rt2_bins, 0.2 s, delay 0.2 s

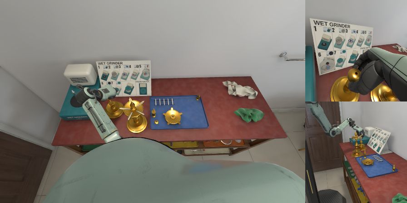R 703 46 194, 27 12 -96, 38 -93 0, 43, tips 19 24 149, 30 87 150, 8 87 150, -14 51 67. Base. Head -23 57. Camera 95 -28 939, 50 -22 -84, -40 -92 0

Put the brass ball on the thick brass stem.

0 127 128 122 128 128 128 192 128 128 128 128 128 128 128 128 128 128 128 128 128 128 128 128 128
